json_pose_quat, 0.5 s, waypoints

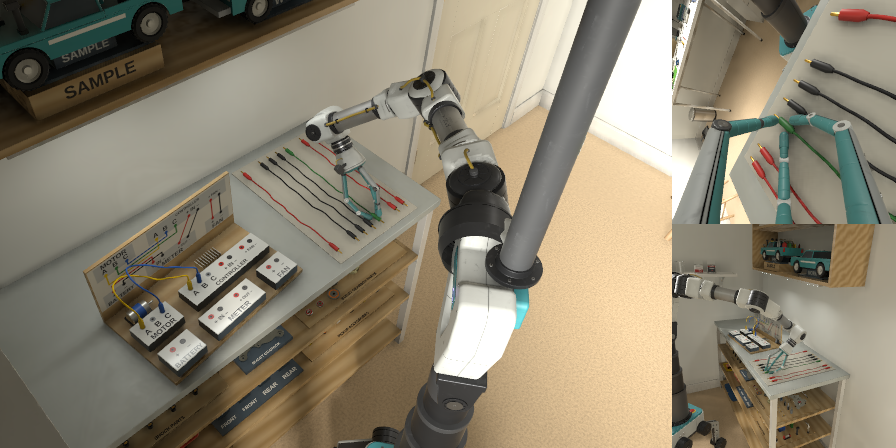R 227 -593 822, -55 41 -73, 58 -44 -69, 20, tips 0 -16 200, 14 8 199, -15 9 200. Base. Camera 180 654 2107, 9 -67 -73, -98 -17 4
{"arm": {"position": [0.227, -0.593, 0.822], "rotation": [0.329, -0.831, -0.416, 0.166], "gripper": 0.020, "thumb": [0.000, -0.016, 0.200], "index": [0.014, 0.008, 0.199], "middle": [-0.015, 0.009, 0.200]}, "base": [0.000, 0.000, 0.000]}

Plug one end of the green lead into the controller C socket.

{"arm": {"position": [0.225, -0.592, 0.819], "rotation": [0.329, -0.831, -0.416, 0.165], "gripper": 0.005, "thumb": [0.000, -0.011, 0.200], "index": [0.000, 0.000, 0.196], "middle": [0.000, 0.000, 0.196]}}
